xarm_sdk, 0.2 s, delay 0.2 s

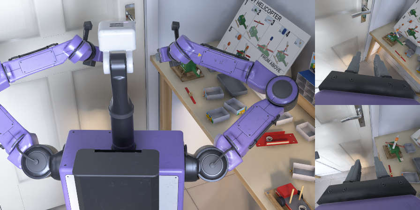R 540 -110 212, 76 30 -58, 37 -93 0, 40. L 540 111 212, 76 -31 -57, -38 -93 0, 40. Base. Camera -873 -112 1074, 79 2 -61, 2 -100 0
right.set_servo_cartesian([539.7, -110.4, 211.5, 179.9, -54.7, 22.0])
right.set_gripper_position(361)
left.set_servo_cartesian([539.6, 110.6, 211.9, -179.8, -55.0, -22.3])
left.set_gripper_position(360)
base.move(0.0, 0.0, 0.0)

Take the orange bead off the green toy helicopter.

right.set_servo_cartesian([538.6, -110.6, 212.6, 179.9, -54.8, 22.0])
left.set_servo_cartesian([538.9, 110.5, 212.7, -179.7, -55.0, -22.3])
base.move(66.6, 0.0, 0.1)
